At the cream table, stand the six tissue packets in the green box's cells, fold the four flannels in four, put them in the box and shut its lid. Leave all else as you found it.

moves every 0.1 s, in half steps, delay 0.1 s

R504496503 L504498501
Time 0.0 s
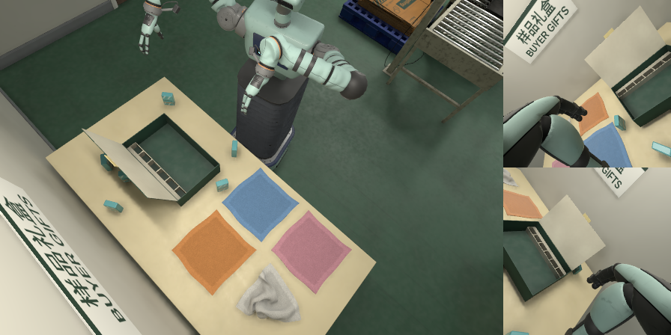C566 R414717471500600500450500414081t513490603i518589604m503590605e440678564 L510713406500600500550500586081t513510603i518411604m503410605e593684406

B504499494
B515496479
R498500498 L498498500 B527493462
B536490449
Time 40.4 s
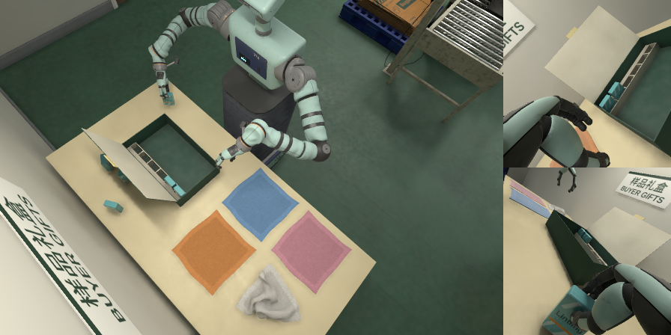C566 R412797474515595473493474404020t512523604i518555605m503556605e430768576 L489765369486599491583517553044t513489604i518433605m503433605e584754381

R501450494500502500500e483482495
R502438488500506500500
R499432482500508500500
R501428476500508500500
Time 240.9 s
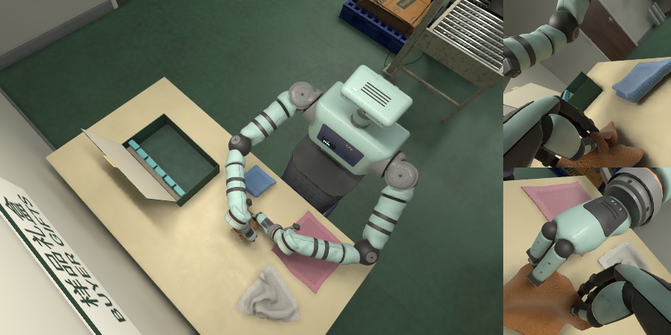C566 R512793304478595521570531435004t517530604i522548605m504547604e504748381 L525793317478595521570531435001t508467603i519455605m503451605e621763284

R482498519 L484496521 B500513500
R482498519 L484496517 B500511500
R487496516 L485496515 B500510500
R487496516 L487498514 B500509500
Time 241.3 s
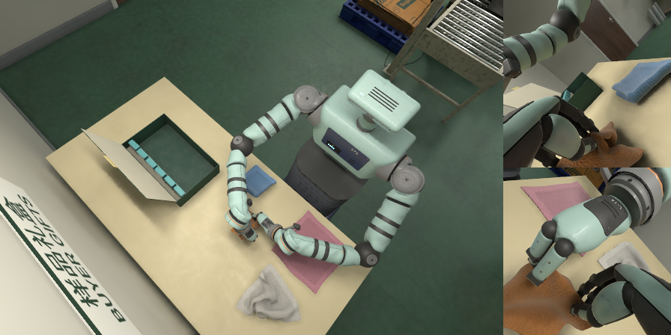C566 R512793304478595521570531436004t517530604i522548605m504547604e505749380 L525793317478595521570531435001t508467603i519455605m503451605e621763282

R490496512 L491498513 B500508500
R492498511 L494496511 B500507500
R494498509 L494496509 B500505500
R497496506 B500503500
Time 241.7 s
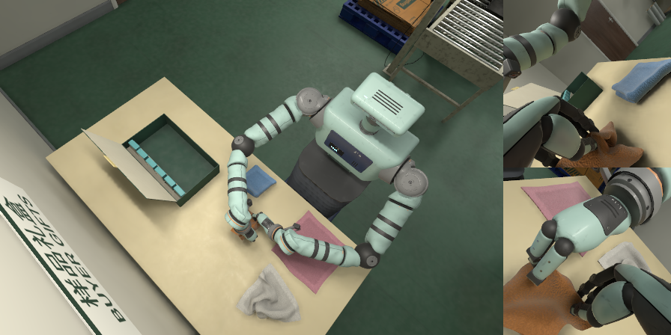C566 R512793304478595521570531436004t517530604i522548605m504547604e506749380 L525793317478595521570531435001t508467603i519455605m503451605e621763281

L497496504
L499496504
hold
hold
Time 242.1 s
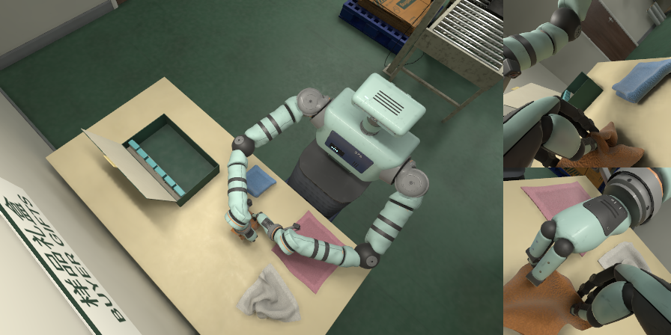C566 R512793304478595521570531436004t517530604i522548605m504547604e507749380 L525793318478595521570531435001t508467603i519455605m503451605e621763281

hold
R507498497 L507498497
R511498494 L511500494
R514500490 L514500490
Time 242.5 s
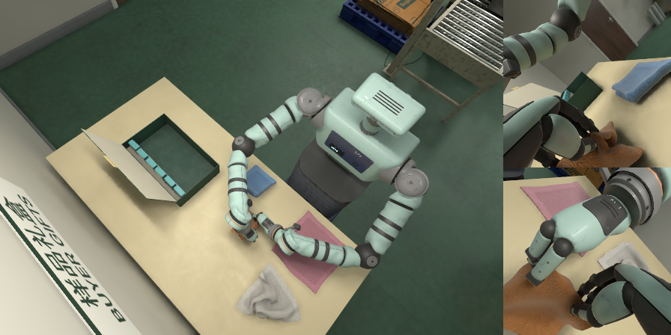C566 R513793303478595521570531436004t517530604i522548605m504547604e507749380 L526793317478595521570531435001t508467603i519455605m503451605e622763281

R519502487 L519502487
R521502486 L521502486
R521502486 L521502486
R521502486 L519502485
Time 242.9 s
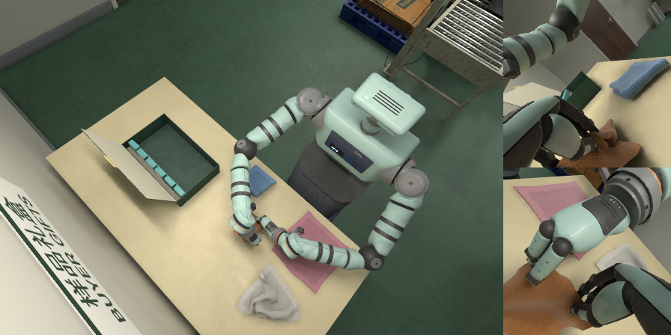C566 R517794300478595522570531436004t517530604i522548605m504547604e510749376 L530794313478595521570531435001t508467603i519455605m503451605e626764279

R519502487498500502500 L519504485
R519504487 L519506487
R519508487 L519508487
R517508487 L517508487498498500500
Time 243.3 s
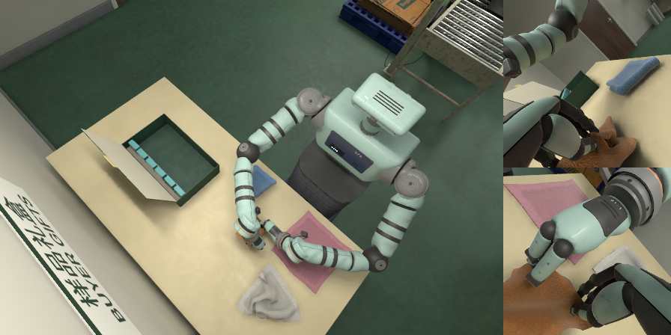C566 R520796297477595521570531435004t517530604i522548605m504547604e512750374 L533796310478595521570531435001t508467603i519455605m503451605e629764278

R517508487498500498500 L517510487
R516510489 L517510487
R518510489 L516510489
R516510489498500500500 L516510491498502498500
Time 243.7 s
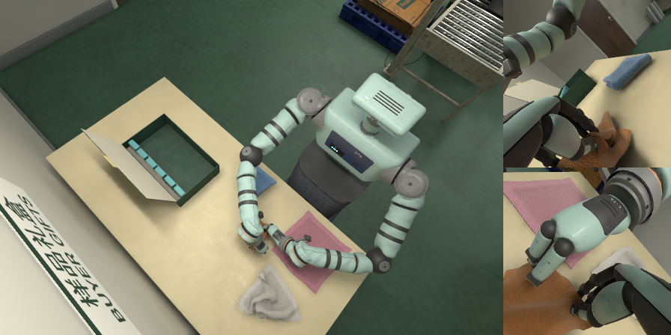C566 R524799293478595521570530435004t517530604i522548605m504547604e515751371 L537799307478595520570530435001t508467603i519455605m503451605e633766277

R514512490 L514512490
R514514492 L512514490
R512514492498500498500 L512514492
R514514492 L514514492498498500500
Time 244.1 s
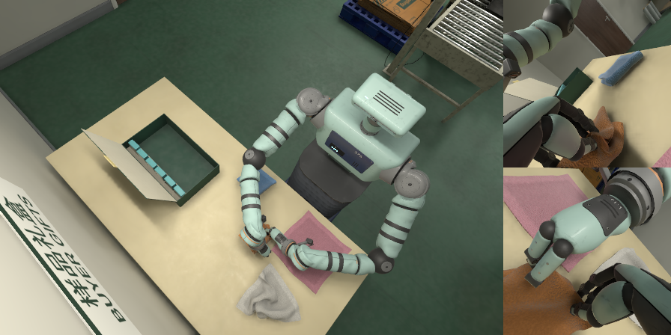C566 R527802291479596520570529435004t517530604i522548605m504547604e518752368 L540802304479596520570529435001t508467603i519455605m503451605e636767277

R511514494 L512514492
R511512494498500500500 L509514494498500498500
R509512494 L509512494
R509512496498498498500 L509512496498500498500
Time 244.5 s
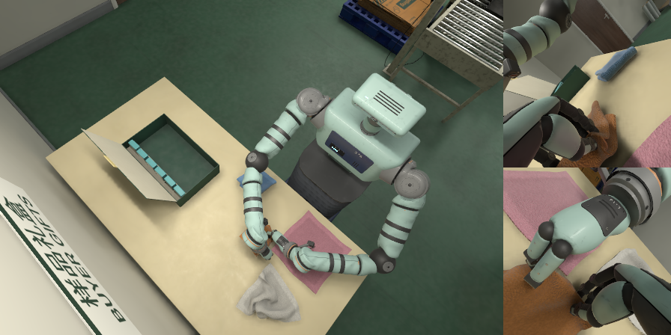C566 R529806288480596519570528434004t517530604i522548605m504547604e521754366 L542806302480596519571528435001t508467603i519455605m503451605e638768277

R509510498 L507512497
R504508499498500500500 L505508497
R504506501 L504504499498500500500
R502502500498500500500
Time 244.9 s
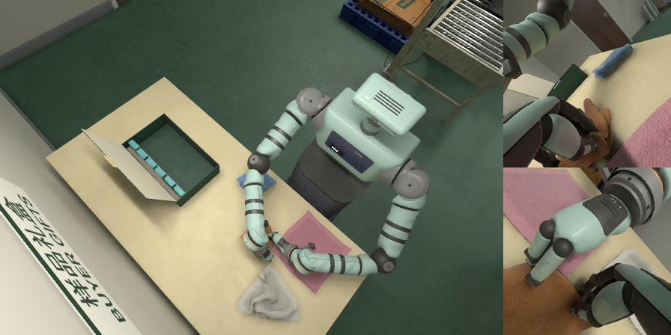C566 R530809287480596518571527435004t517531604i522548605m504547604e523755365 L543808301480596518571527435001t508467603i519455605m503451605e639769278

R502498502 L502500502
hold
hold
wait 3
R502498500
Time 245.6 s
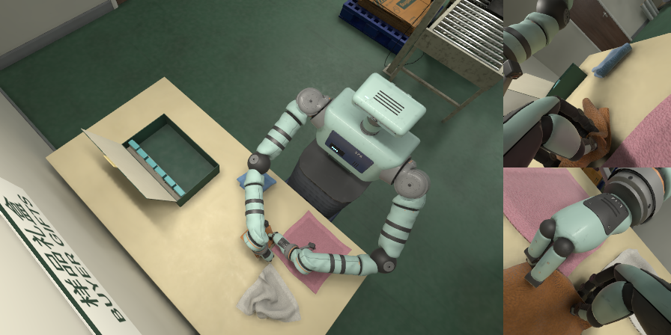C566 R531809287481597518571526434004t517531604i522548605m504547604e523755365 L543809301480596518571526435001t508467603i519455605m503451605e639769278

hold
R502496502
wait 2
Rt499528487 Lt508475488
R502496500t498521491i495486494m500495498 L502498500t507481492i498511495m501507497
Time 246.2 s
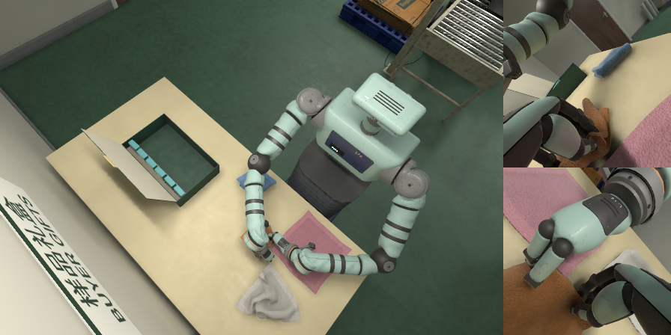C566 R531809287481597518571526434004t517531604i522548605m504547604e523755365 L543809301480596518571526435001t508467603i519455605m503452605e639769278

R504494501t496505498i496497498m499504500 L504496499t505498499i499498499m500498499
R504494499t496499500i496501500m499503501 L504496499t505504501i499496500m500499500
R505494497t496492500i497507500m499509501 L506496499t505511501i499489500m500493500
R507492497t497496500i498503500m500503501 L507494497t505507501i498494501m500497501
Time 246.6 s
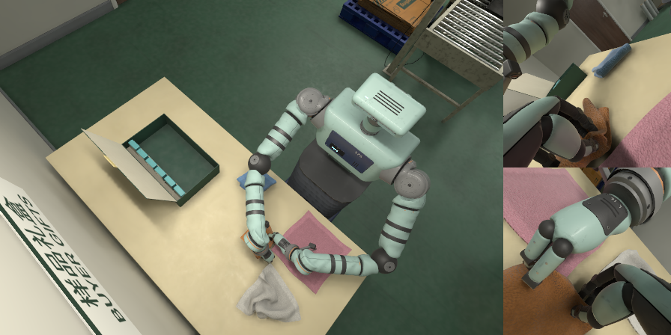C566 R531809286481597518571526434010t515528605i519551606m503550605e523755365 L544808300480596518571526435007t510470604i519451605m503450604e640769277

R509490498t497491499i498508499m500508499 L507492495t503511500i498490500m500491501
R509488496t499498500i500502500m500501500 L509488496t501504500i499497500m500496500
R507484497498502498500t500494500i500506500m500506500 L507484497498500498500t499507500i500493500m500493500
R504478499t501498500i501502500m500502500 L505480497498498498500t499501500i501498500m500498500
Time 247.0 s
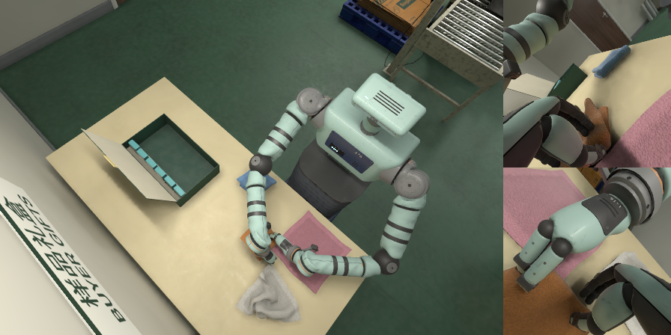C566 R533807285481597517571526434023t512522604i517557605m503557605e524754363 L546807299481597517571526435024t514479604i517442605m503442605e641768277

R502470498497504495500t501493500i500507500m500508500 L505470497497496495500t499506500i501493500m500493500
R500464500495508495500t500493500i500506500m500507500 L505464495495492495500t500506500
R493470503493514495500 L504470491495486495500m500495500
R486478508493520497500t500497500 L503478486497480493500t500503500
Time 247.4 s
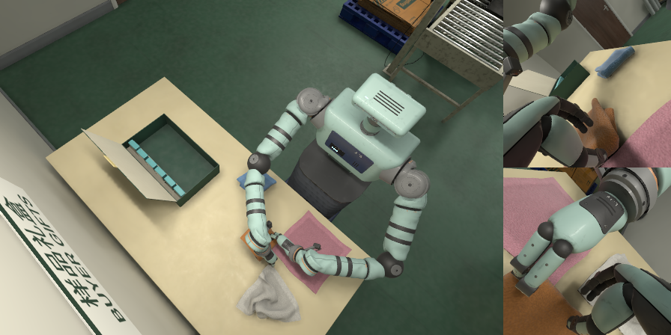C566 R533801284485598515568522430036t513515604i517564605m503564606e522753364 L547801297483598514575522437037t513485604i518436605m503436605e642764274

R480482510493526497500i500501500 L503484482499476494500
R475486512494528497500 L501486482499472496500
R475488512494530497500 L502488480497470495500
R477486512493530497500 L502490480497470493500
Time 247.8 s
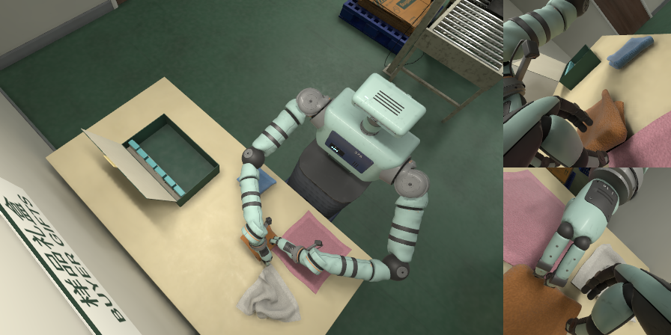C566 R529798286490599513553516417039t513513604i517565605m503566606e517754370 L547798293485598509587517453039t513487604i518435605m503435605e645760271

R477486514493528497500 L502490480499470494500
R475488514494528497500m500499500 L502490480499470496500
R475488512494530497500 L502488480497470495500
R477488512493530497500 L502488478497470495500
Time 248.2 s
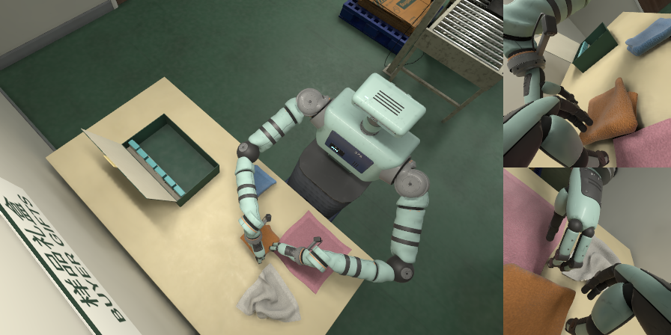C566 R523796288495599510533511406039t513513604i517565605m503565606e512755377 L547797287488599505596513474039t513487604i518435605m503435605e647757270

R477488512493530497500 L500488480499470496500
R475488514494528499500t500501500 L500490480499470494500t500499500
R477490514494528499500 L500490480499470494500m500501500
R479492512494530499500 L500492480497472495500
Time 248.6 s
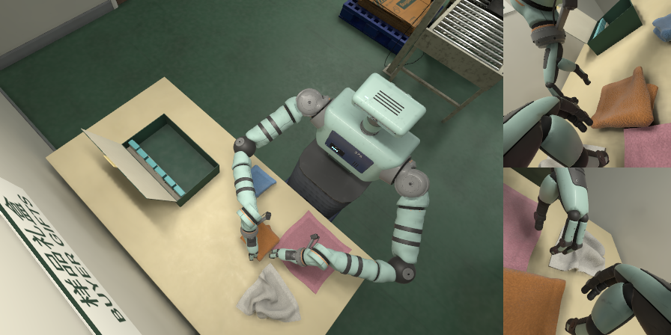C566 R518794290499600505511505401039t513514604i517565605m503565606e508756383 L547795282491600502600509497039t513486604i518435605m503435605e647755269

R481494513496530499500 L497494481499472496500
R483498515498530500500 L495496483500470498500
R483500515498530500500 L493498482500470498500
R485500515498530500500 L493500482500470498500
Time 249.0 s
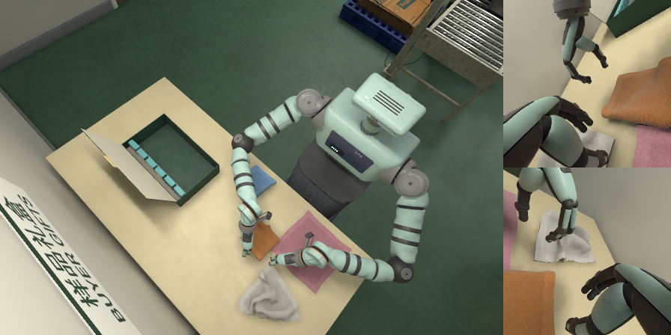C566 R513793293500600503488503401038t513514604i517565605m503565606e506757387 L546794277494600500598506519038t513486604i518435605m503436605e645755269

R485500515500530502500 L494498480500470498500
R485500515500530502500 L495498481501470496500
R485500515500530502500 L495498483501470496500
R485500515498530502500 L493500482500470498500
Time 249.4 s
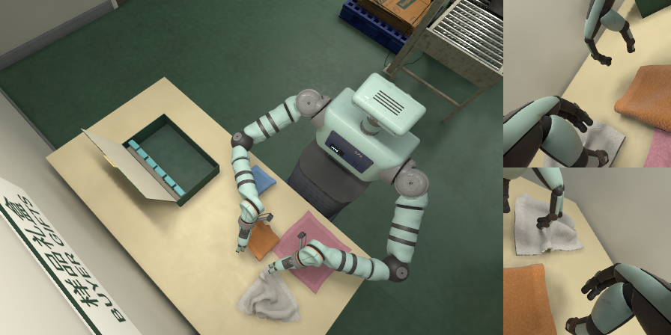C566 R509794296500600502463502407038t513514604i517565605m503565606e505758390 L544795272497600500590503544038t513486604i518435605m503436605e640756270

R485500513498530500500 L494500480500470498500
R485500513500530500500 L494498480500470498500
R485502515500530500500 L493496482500470498500
R485502515498528502500 L495498483500470498500
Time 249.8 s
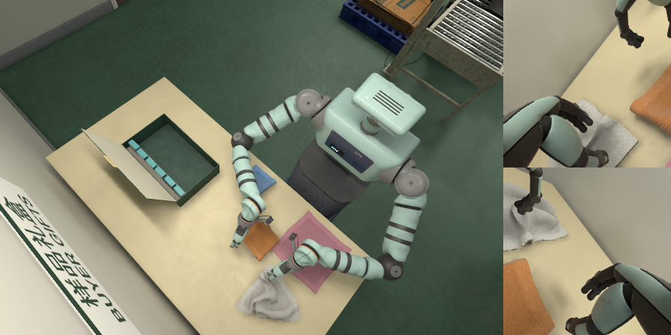C566 R506795298500600501445501417038t513514604i517565605m503565606e506759391 L543795268498600500579501561038t513486604i518435605m503436605e637756271

R488498512498522502500 L496498487498476498500
R492496509500516502500 L498498489498484498500
R497498506500510500500 L499496496500492500500
hold
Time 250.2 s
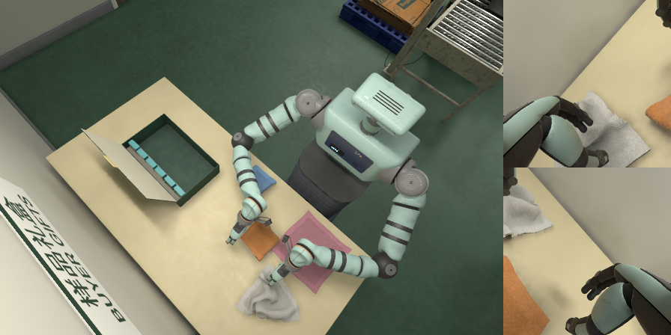C566 R504795301500600500432500426038t513514604i517565605m503565606e506760392 L542795265500600500568500573038t513486604i518435605m503436605e633756272

hold
hold
B498502500
B491508500
B481515501
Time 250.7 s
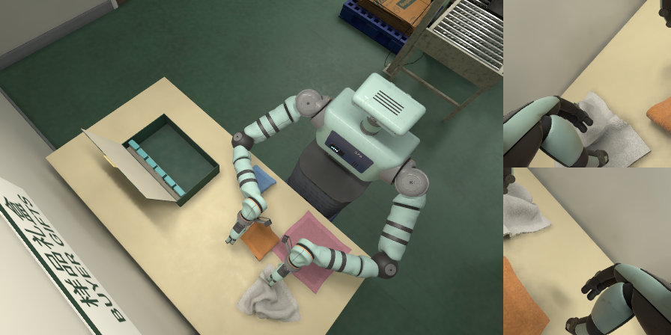C566 R504796301500600500432500427038t513514604i517565605m503565606e508760392 L542796265500600500568500573038t513486604i518435605m503436605e635756272

L512494502 B471523501
B463530502
B457534502
L504496501500500500500 B454537502
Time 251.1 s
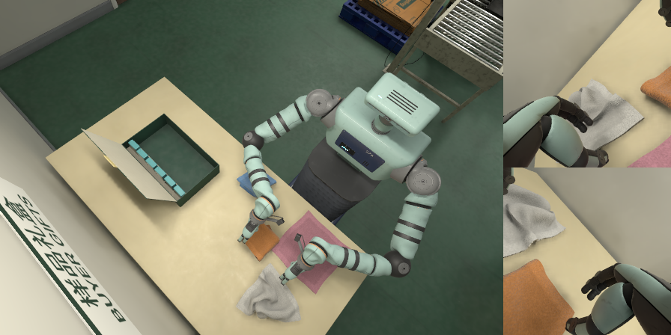C566 R522795303500600500432500426038t513514604i517565605m503565606e528760394 L561795268499600500568500574038t513486604i518435605m503436605e655756275

B452539502
B452539502
B454536502
B460532502
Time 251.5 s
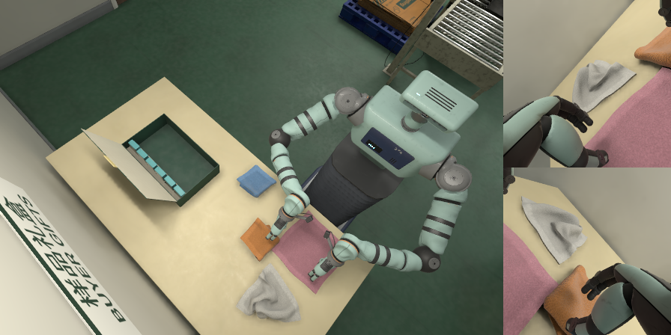C566 R546796306500600500433500426038t513514604i517565605m503565606e548760397 L585795271500600500567500574038t513486604i518435605m503436605e676756279

B466528501
B474521501
B484513501
hold
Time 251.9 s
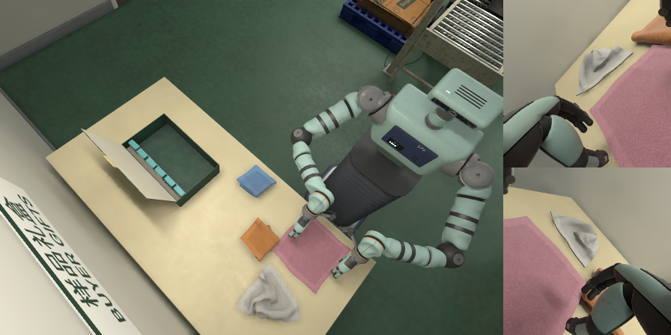C566 R568795308500600500433500426038t513514604i517565605m503565606e570760399 L607795273499600500567500574038t513486604i518435605m503436605e697756282

hold
hold
hold
hold
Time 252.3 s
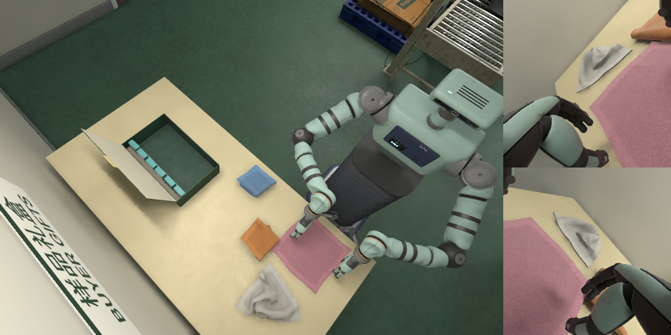C566 R567796308500600500433500426038t513514604i517565605m503565606e570760399 L606796273500600500567500574038t513486604i518435605m503436605e697756282

hold
hold
hold
hold
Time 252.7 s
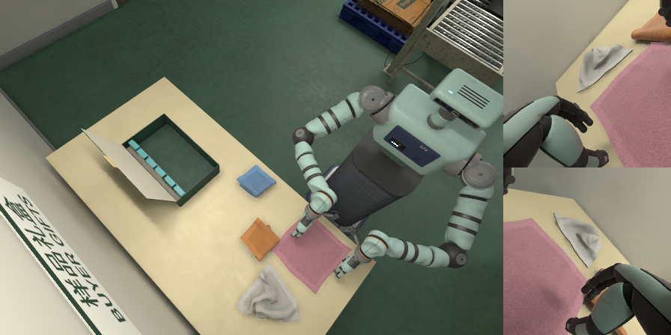C566 R569795308500600500433500426038t513514604i517565605m503565606e570760399 L607795274499600500567500574038t513486604i518435605m503436605e698756282

hold
R499508504 L497508504
R497524507500502500500 L493524503500502500500
R492540511500504500500 L487538504500504500500
